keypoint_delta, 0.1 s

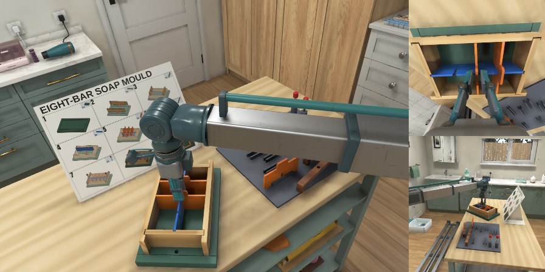R -122 563 478, 0 100 1, 8 -1 100, 16. Base. Camera 657, -6 63 77, 99 10 0

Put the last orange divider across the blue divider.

R500500500500500504500500496 B500500500
